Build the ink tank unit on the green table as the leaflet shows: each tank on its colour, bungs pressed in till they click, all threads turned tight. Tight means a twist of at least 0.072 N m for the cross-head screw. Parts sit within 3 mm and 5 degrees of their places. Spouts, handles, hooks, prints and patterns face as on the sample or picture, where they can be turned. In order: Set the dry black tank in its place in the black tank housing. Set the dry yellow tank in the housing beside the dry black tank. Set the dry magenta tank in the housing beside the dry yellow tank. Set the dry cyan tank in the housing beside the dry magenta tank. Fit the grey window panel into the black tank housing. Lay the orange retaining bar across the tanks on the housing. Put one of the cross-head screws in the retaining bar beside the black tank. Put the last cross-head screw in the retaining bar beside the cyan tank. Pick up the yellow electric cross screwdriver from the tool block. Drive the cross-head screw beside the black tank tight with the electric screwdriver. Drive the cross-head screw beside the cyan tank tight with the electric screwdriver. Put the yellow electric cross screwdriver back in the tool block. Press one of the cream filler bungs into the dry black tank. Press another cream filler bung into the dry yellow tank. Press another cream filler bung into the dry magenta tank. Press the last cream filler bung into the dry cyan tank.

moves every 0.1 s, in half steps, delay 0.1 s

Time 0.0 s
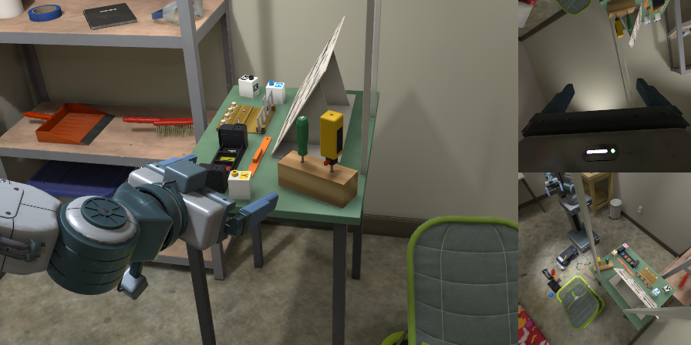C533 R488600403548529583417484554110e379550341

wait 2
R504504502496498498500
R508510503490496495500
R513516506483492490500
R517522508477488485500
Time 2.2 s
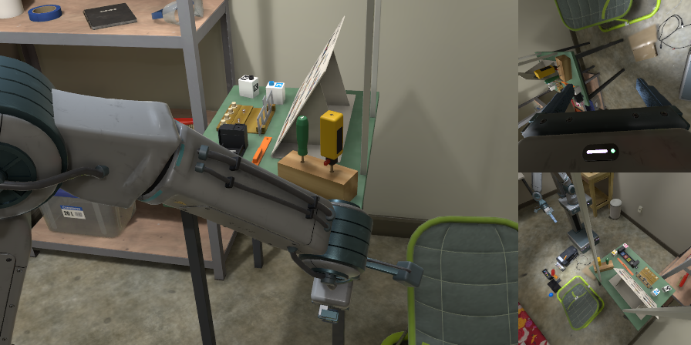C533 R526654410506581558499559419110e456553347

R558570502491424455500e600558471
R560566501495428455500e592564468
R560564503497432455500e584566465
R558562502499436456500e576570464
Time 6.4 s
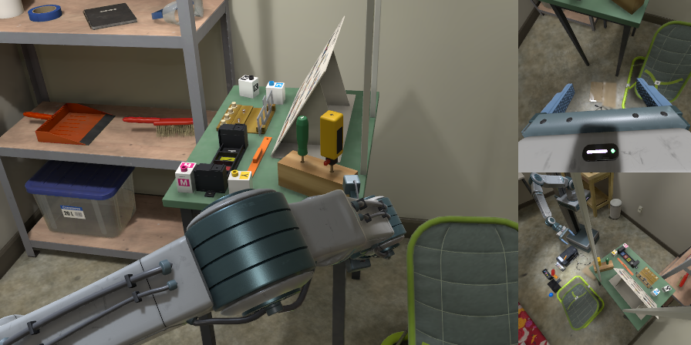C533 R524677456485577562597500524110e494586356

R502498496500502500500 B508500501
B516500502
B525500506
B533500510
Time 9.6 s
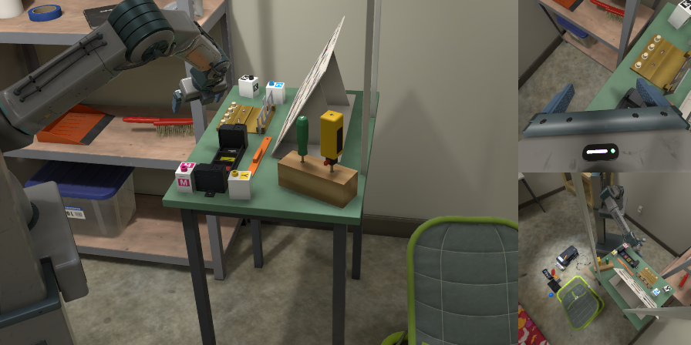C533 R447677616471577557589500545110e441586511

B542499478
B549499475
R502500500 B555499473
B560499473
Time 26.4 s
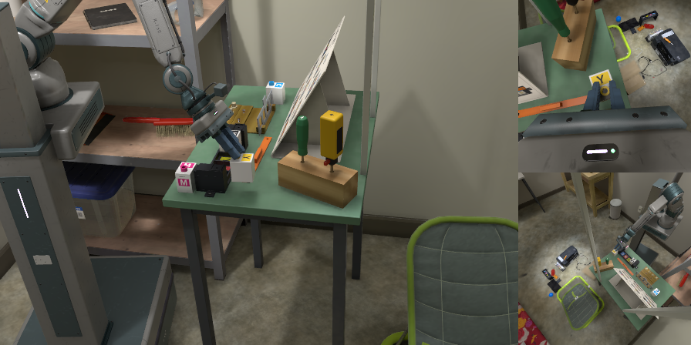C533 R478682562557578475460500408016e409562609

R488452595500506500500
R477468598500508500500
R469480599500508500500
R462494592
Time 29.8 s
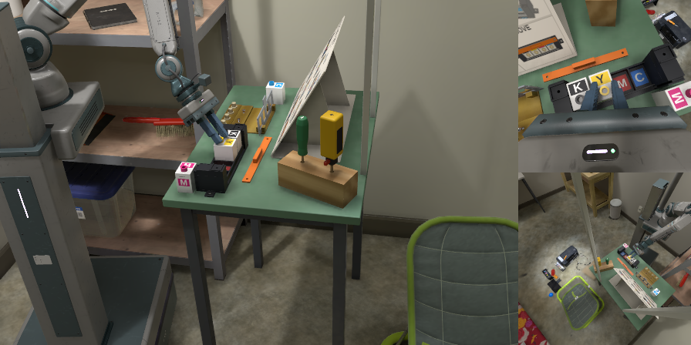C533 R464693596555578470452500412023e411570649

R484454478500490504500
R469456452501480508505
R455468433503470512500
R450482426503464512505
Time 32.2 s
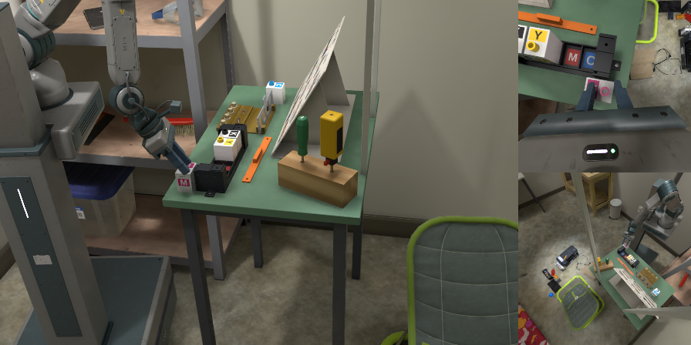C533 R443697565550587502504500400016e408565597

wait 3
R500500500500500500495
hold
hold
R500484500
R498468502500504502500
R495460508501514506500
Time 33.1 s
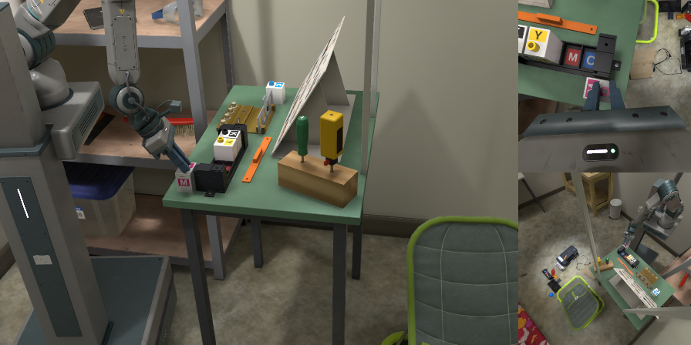C533 R443695565550587502504500400016e406562598

R496464516503526508500
R500468518505534511500
R504470519505538511500
R508472519505538511500
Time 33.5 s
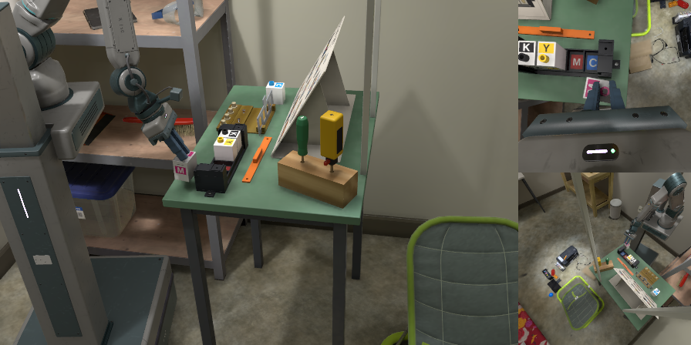C533 R442688568544590495485502401016e399554603

R510474519503540508500
R510478515501540508500
R510480515501540508500
R512480515501540506500
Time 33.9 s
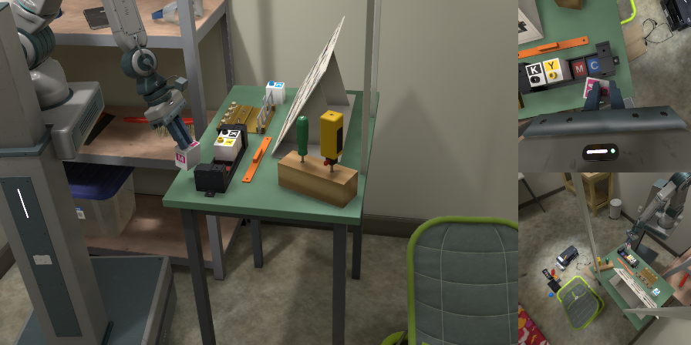C533 R444683572536592485458502409016e393550605

R512482515500540504500
R512484517500540504500
R514484520498540504500
R512484515498542502500e504498521
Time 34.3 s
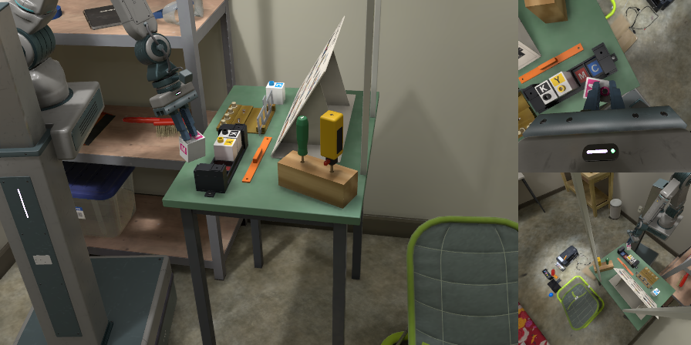C533 R447680575527593476434500425016e391548607

R514484516496540502500e507502525
R516486516494540501500e511504527
R516486518494540499500e515506532
R518488518492540497500e519508532
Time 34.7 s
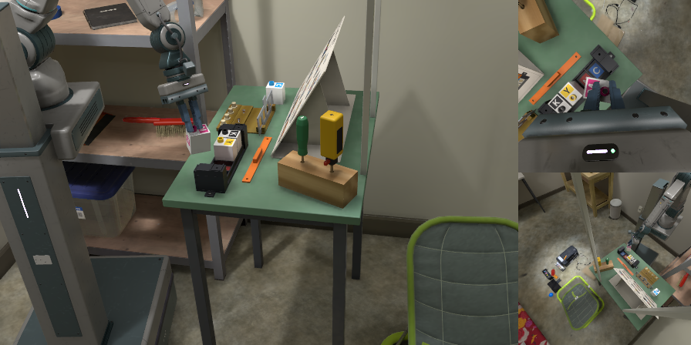C533 R450676579517592465413497450016e393549612

R520490518492540497500
R524492517490540497500
R526494517490538495500
R527504515490536495500
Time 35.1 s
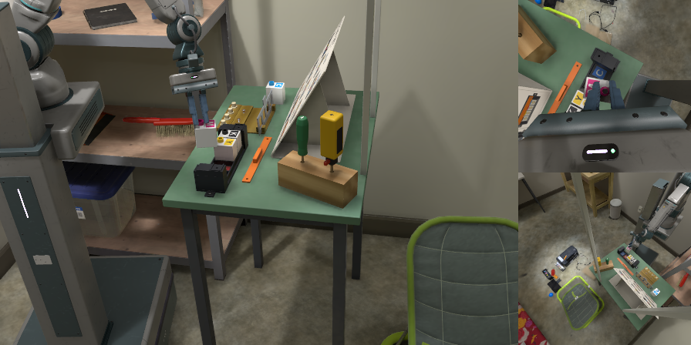C533 R455674582508589456403497476016e398552619

R527512509490534495500
R522518502492526495500
R514516500494516495500
R504508498496508498500
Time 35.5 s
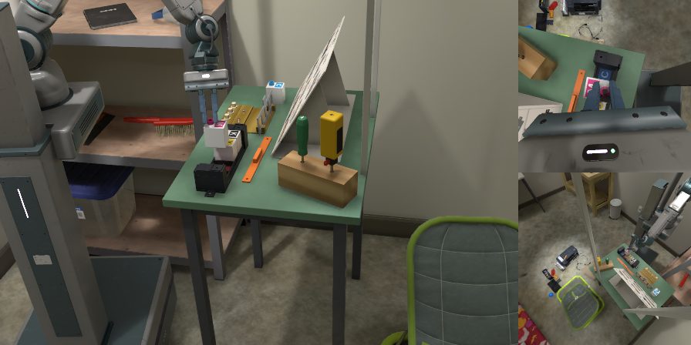C533 R459677583502587450400500496016e404557624

hold
hold
hold
R498512498
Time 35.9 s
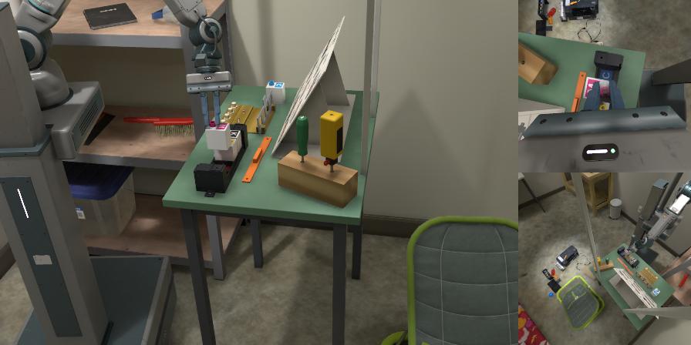C533 R460677583502586449400500497016e405558625

R498526498500500502500
R500544498
R500554500
R500554500e530534503
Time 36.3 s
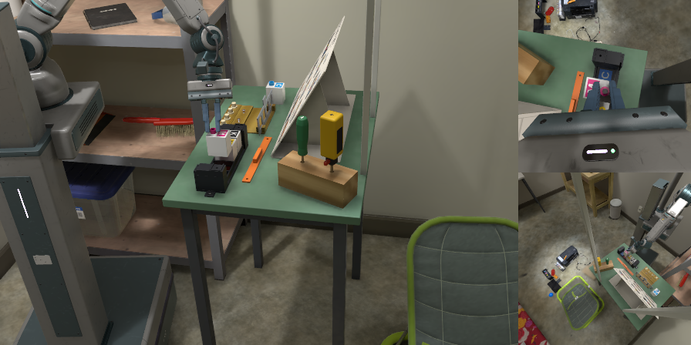C533 R459687583501586449400499497016e410563626

R500546502
R500536500
R500528500
R500522500
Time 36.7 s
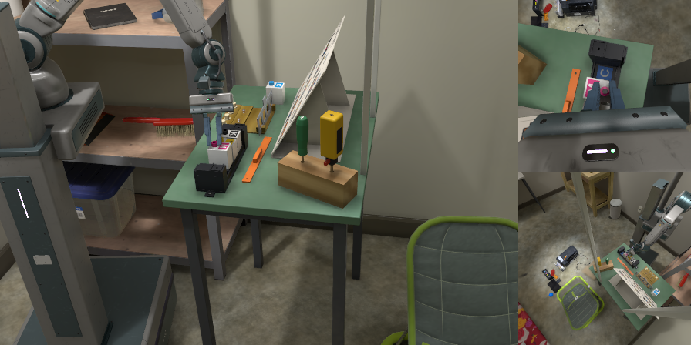C533 R459693583501586449400499497016e414568627

R500518500
hold
R500504500
hold
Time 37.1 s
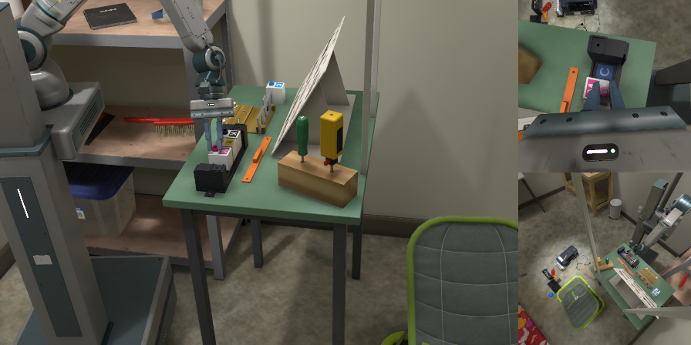C533 R459696583501586449400499497016e415570628

hold
R500502500500500500513
hold
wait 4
R500482500
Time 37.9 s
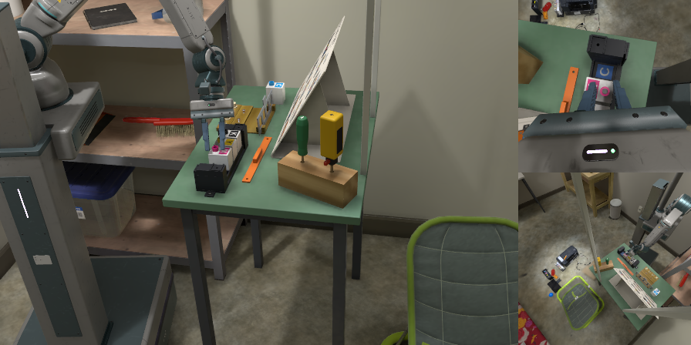C533 R459696583501586449400499497029e416570628

R502464504502498500500
R509450525504488502500
R519448550508478505500
R530456576511468507500e471466489
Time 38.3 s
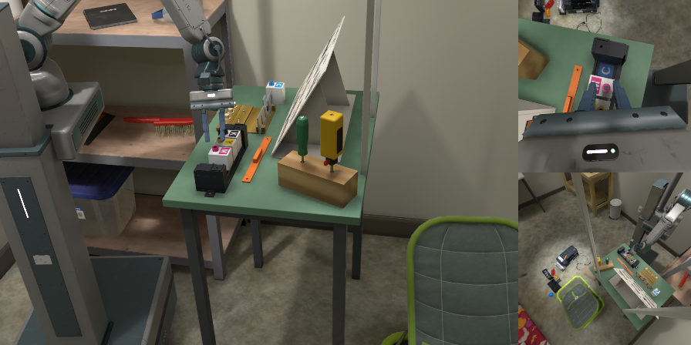C533 R462686590504588453401497486029e410563626

R535468584511464507500e481478490
R537480587511462507500e489488495
R535488584511462505500e492494497
R531492580511460505500e496496498
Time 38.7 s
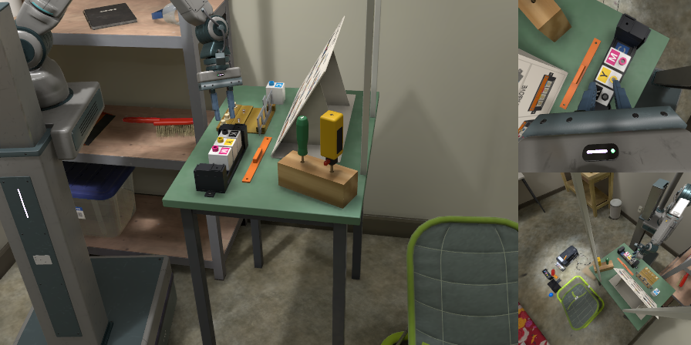C533 R469682607511592462408495460029e407560625

R530492576510460503500e498498498
R530494576508460503500
R530496574508460501503
R530498572508460501500
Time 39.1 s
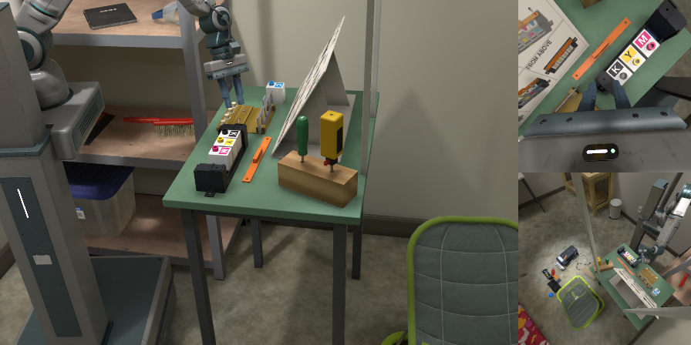C533 R475681623519594472424496436032e407560625

R528498572508460501500
R528500572506460499500
R529500570506460497500e510508497
R529500570504458496500e510510497
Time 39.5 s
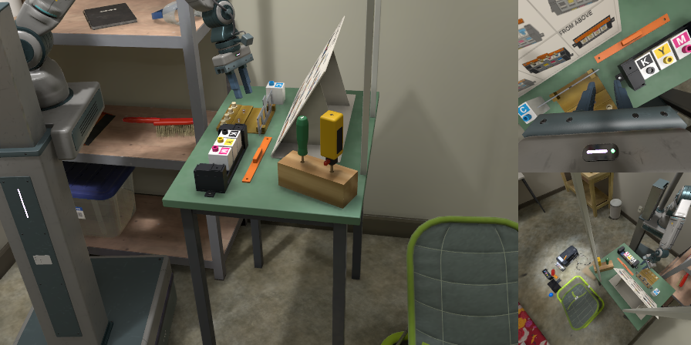C533 R480681635525595481442499419032e408561626

R529500570504458496500e512512499
R528504574503460494500e513516507
R528504574503460492503
R528504574501460492500
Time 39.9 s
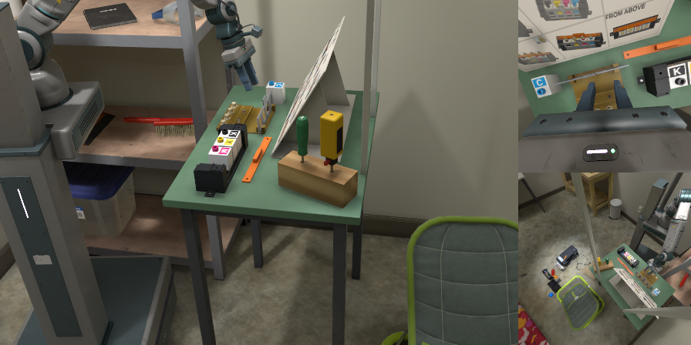C533 R486682650533594491468503405035e411564626

R528506574501460492500
R530508578501460490500
R532510578499460488500
R533510582499462488500e521530524
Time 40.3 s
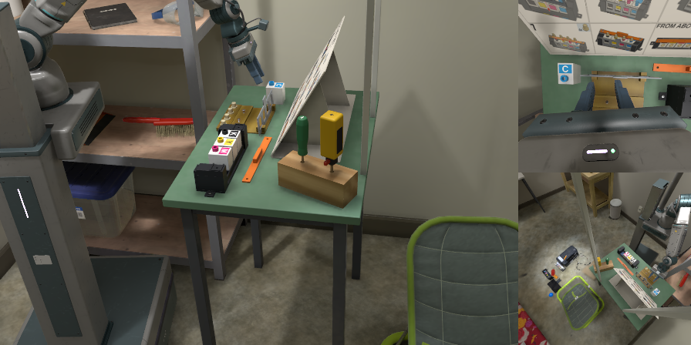C533 R492683666540592502496504400035e414569631

R533516586497462488500e523536525
R533524584497464488500
R531532582497466488500
R524534559497476490500
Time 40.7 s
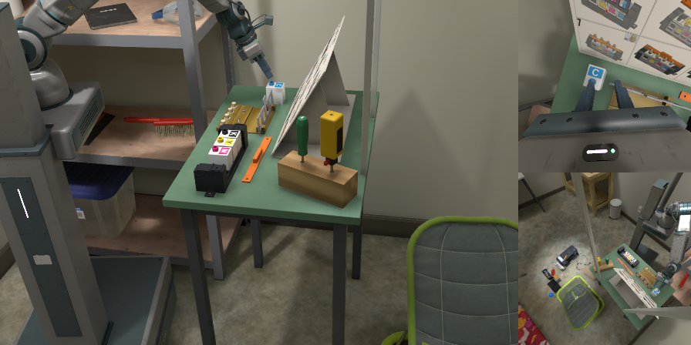C533 R499688683545588511522501402035e419577637

R512532534499484492500
R504518515
R502506504
hold
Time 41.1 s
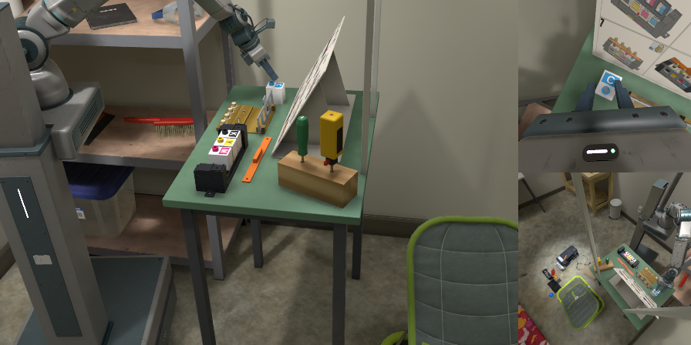C533 R500692688548587514529500404035e421581641

R500500498500500500500
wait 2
R500510498
R500520498
R500528500
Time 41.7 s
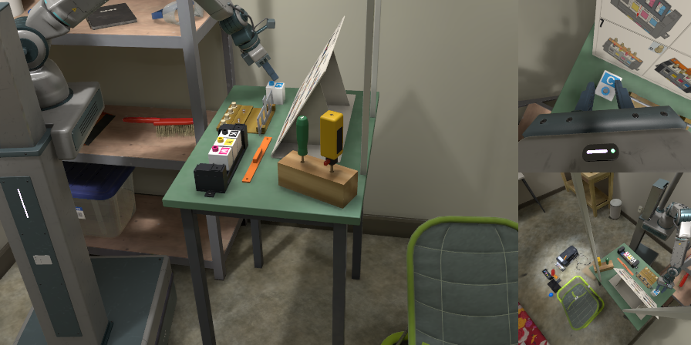C533 R500694687548587514529500404035e421582642

R500524502
R500514500498498500500
hold
R500500500
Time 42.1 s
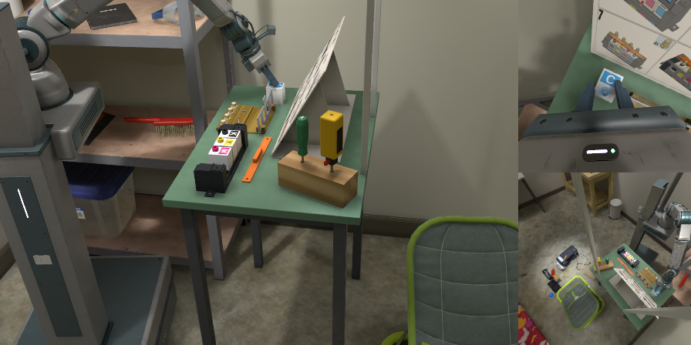C533 R501698687548587514530499404035e422584643

R498500500500500500476
hold
R500500500
hold
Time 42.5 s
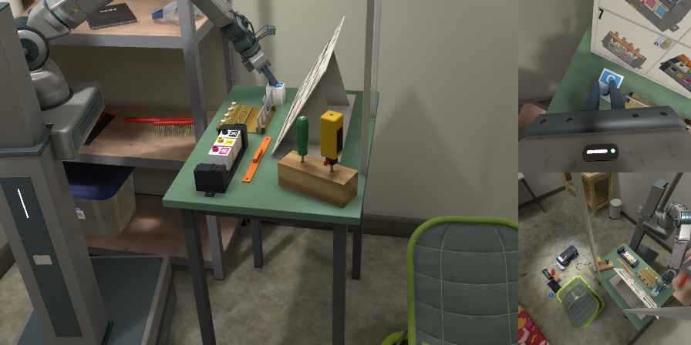C533 R500698687548587514530499404016e422584643

hold
R500500500500500500494
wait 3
Re489494525
Re483492540
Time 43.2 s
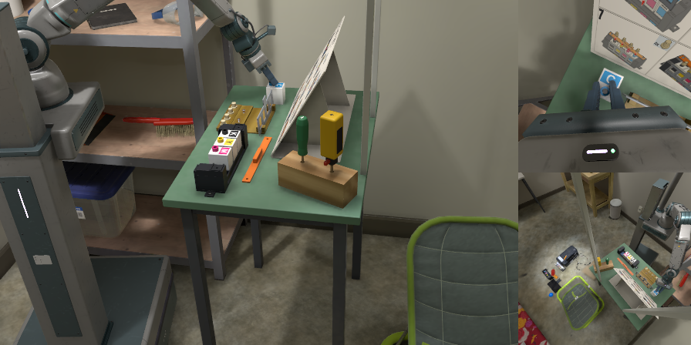C533 R501698687547587514530499404016e421584645

Re481494542
Re484496534
R500502500e487498531
Re489498527
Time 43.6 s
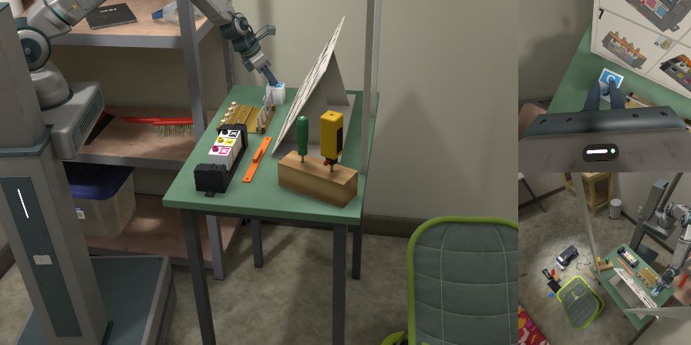C533 R501698687548587514530499404016e418583652

Re489500523
Re490500521
Re492502519
Re492500519
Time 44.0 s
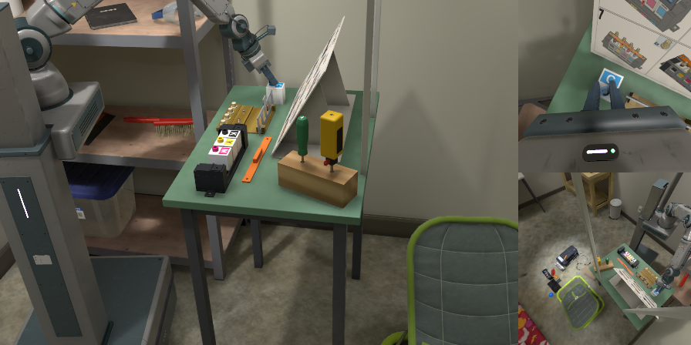C533 R501697687548587514530499404016e416583656

Re492502519
Re492502519
Re492502517
Re492504519
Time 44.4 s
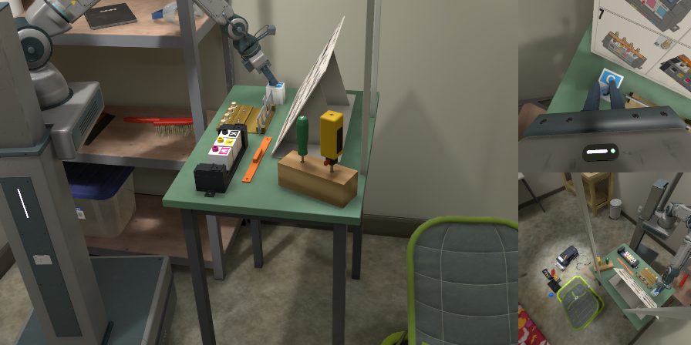C533 R501697687548587514530499404016e414583660

Re492504519
Re492504519
Re492504519
Re489506523
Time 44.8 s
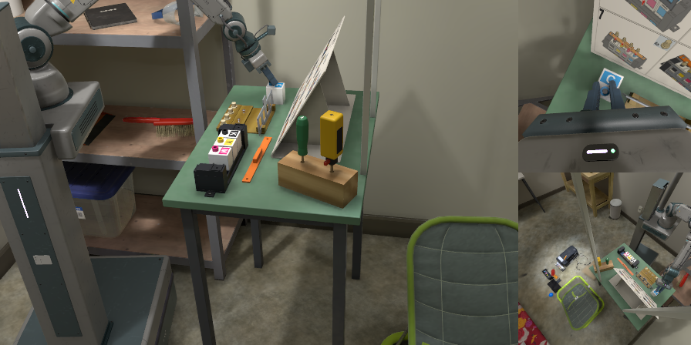C533 R501697687548587514530499404016e413583664

Re487506525
R498490502502500500500e486500521
R498474502e482488514
R500444500e475470509
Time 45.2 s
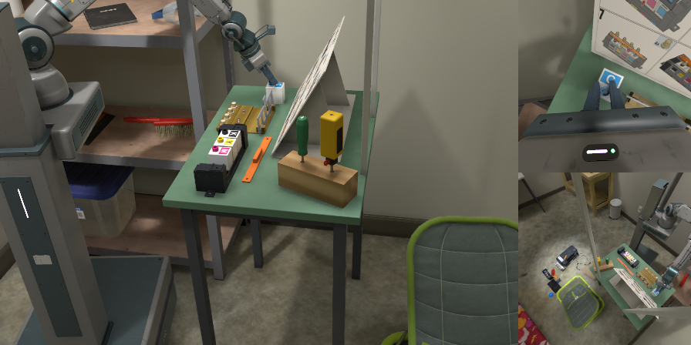C533 R500695687548587514529500404016e410583667

R500420500e465458508
R492406485e458442493
R478408459e459430473
R467420432e463422452
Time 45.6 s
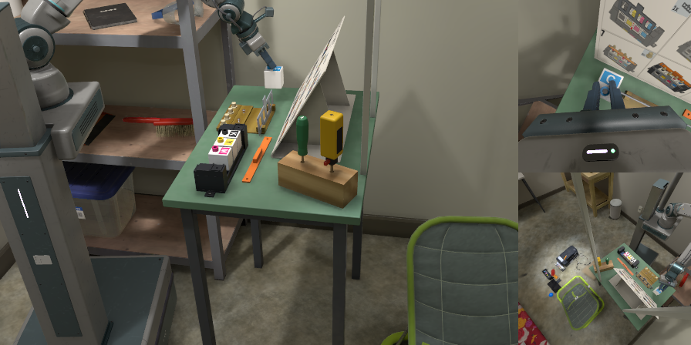C533 R498678684548587514529500404016e402572666

R461436413e469426436
R458454405e474432425
R459462401e477440419
R459470397
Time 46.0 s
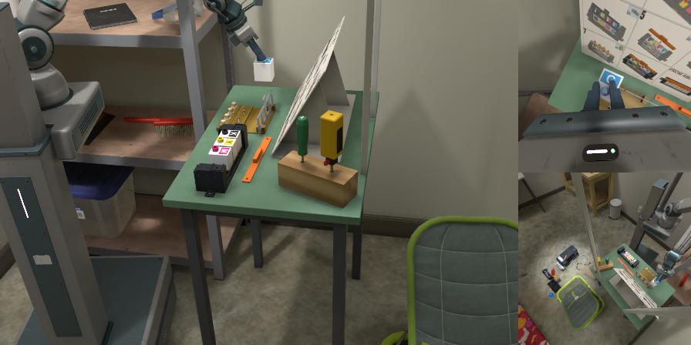C533 R489666663548587514529500404016e397558651

R459474395
R457480395
R457482395
R457488393
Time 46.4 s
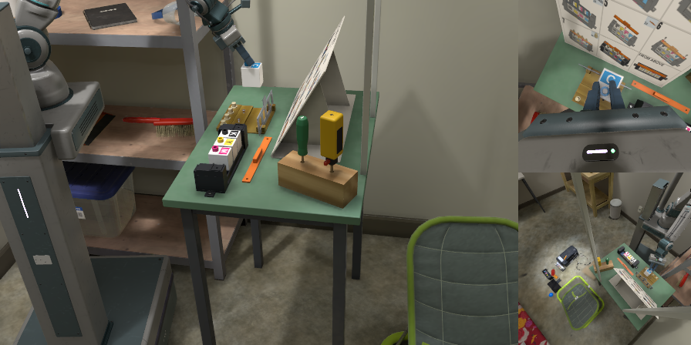C533 R481662641548587514529500404016e392549633

R459490393
R459494393
R459498393
R458504391
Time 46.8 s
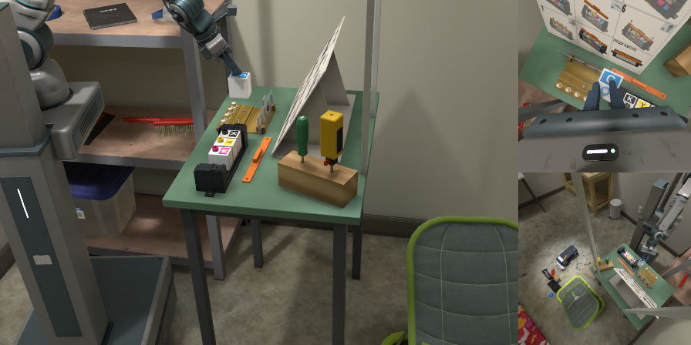C533 R473661619547587514529500404016e387545617

R460506391
R462510391
R461516393
R463524393
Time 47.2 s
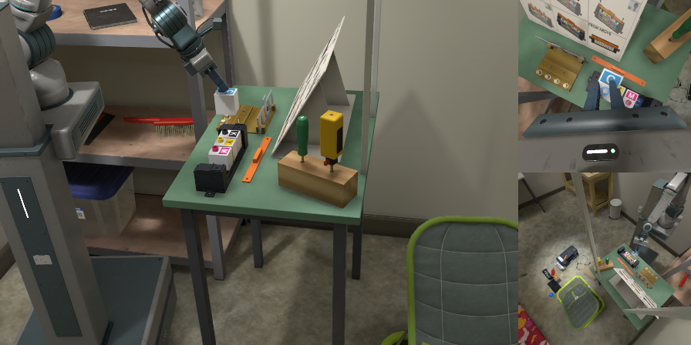C533 R465664597547587515529500404016e383544603

R465532394
R471544402
R477552417
R485550438498502498500
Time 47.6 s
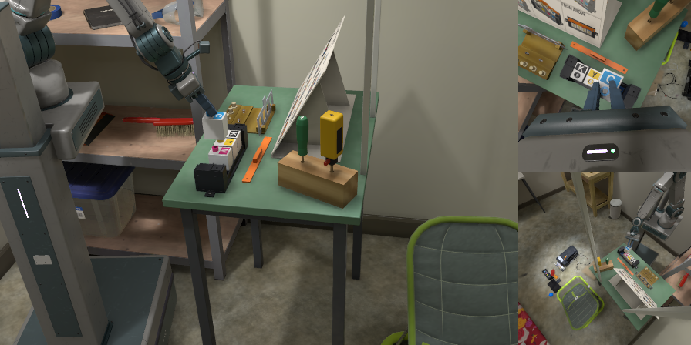C533 R460672580547587515529500404016e383549588

R492542463
R496528483
hold
hold
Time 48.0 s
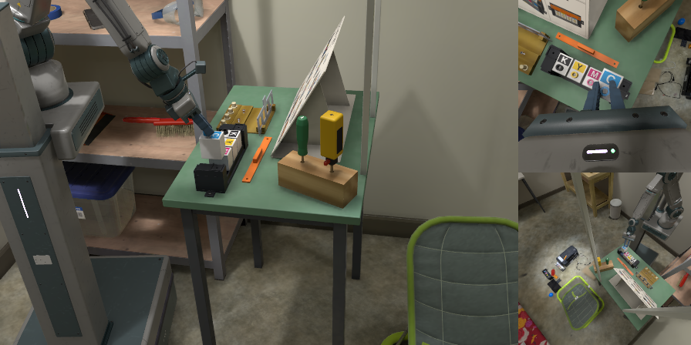C533 R459678575548587514529499404016e384553580

hold
hold
Re510498515
Re517496528
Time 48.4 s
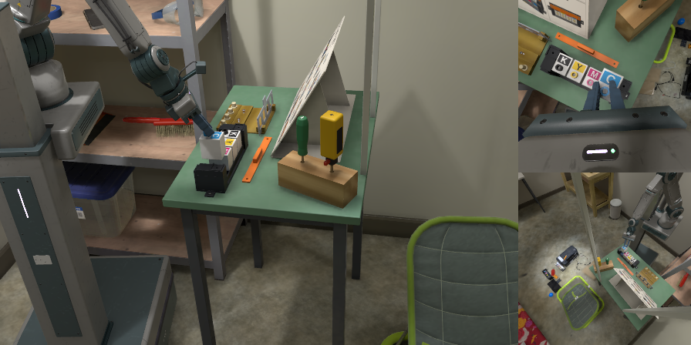C533 R458678575548587514529500404016e384553581

Re522496537
Re524498537
Re524498539
Re524500539
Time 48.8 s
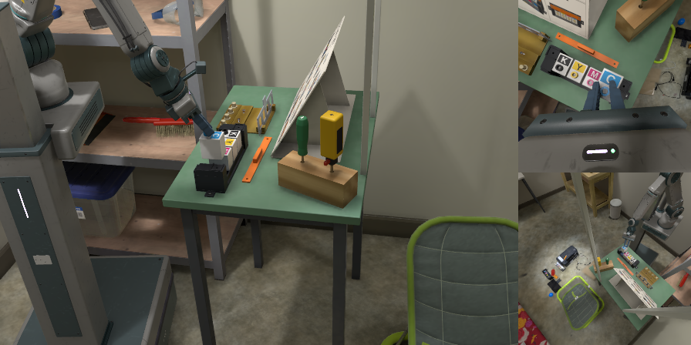C533 R459678575548587514529499404016e389552588

Re526502541
R500500500e526502539
R502510502500500502500e523508527
R502522502e521514508
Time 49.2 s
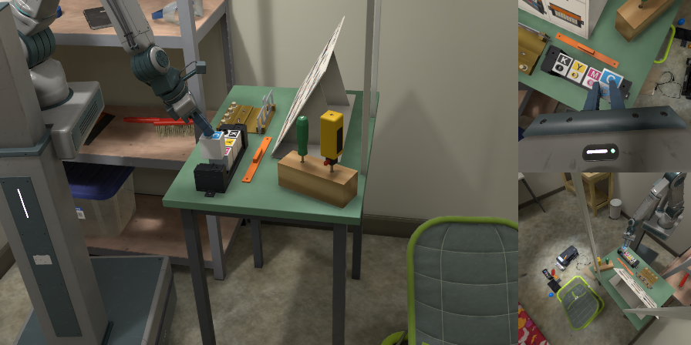C533 R459678575548587514529499404016e394552596

R502538502500502502500
R500548500
R500554500
R500550498
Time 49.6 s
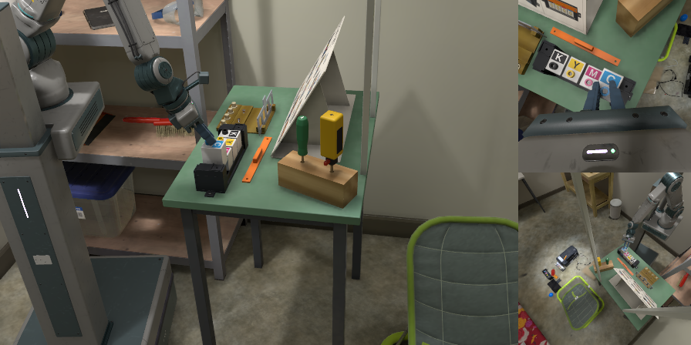C533 R459687576547587514528500404016e399558593

R500540498
R498528498
R498522498
R500520500
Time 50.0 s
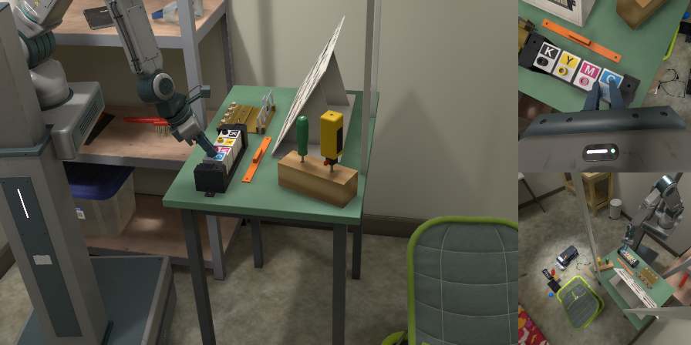C533 R459695575547587514528500404016e403562591

R500516500
hold
hold
R500500500500500500510
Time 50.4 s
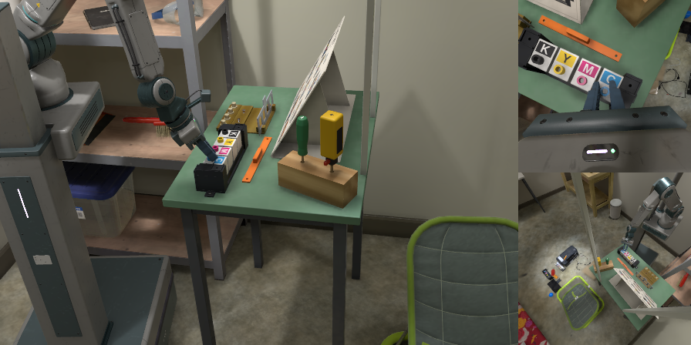C533 R459696575547587514528500404016e405564591

R500500500500500500507
hold
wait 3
R500482500e486486498
R502464504500498500500e475474503
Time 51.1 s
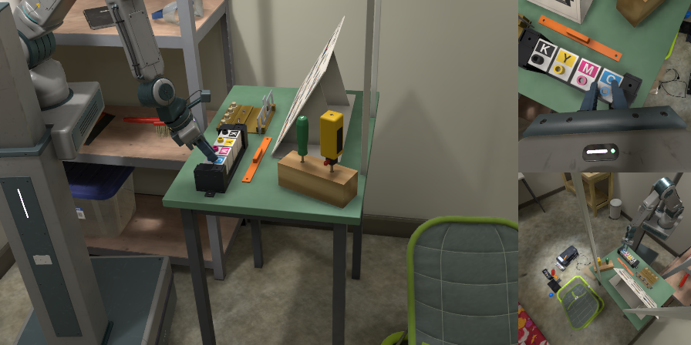C533 R459694575547587513528500404023e404563591

R510448523500490500500
R521444551500482502500
R535450580500472504500
R544460597500464504500
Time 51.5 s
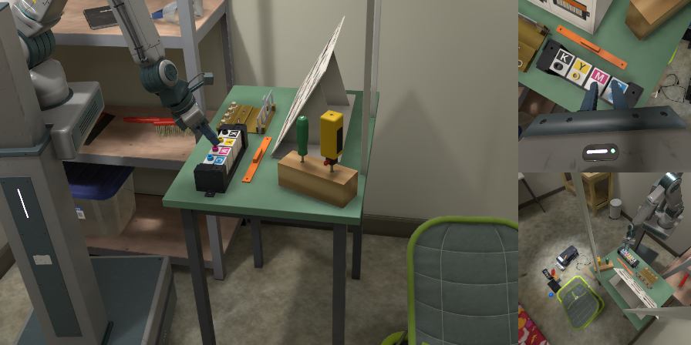C533 R464684587543588520542500409023e399557597

R545474606502460502500
R545482604502460500500
R541488601502460498500
R541490599504458496503
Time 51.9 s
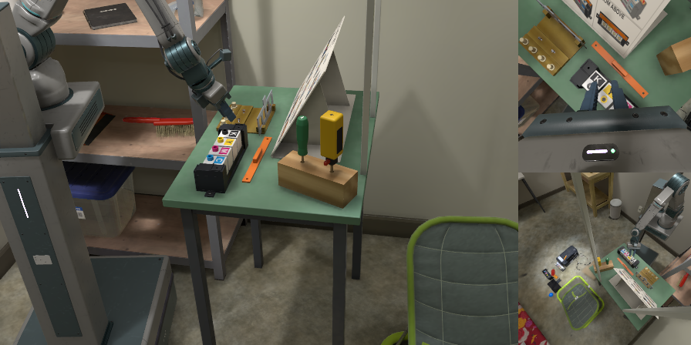C533 R472680605537588531563501422023e403557606

R542494597504458496500
R542498597505460494500
R541502599507460493500
R541504601509460491500
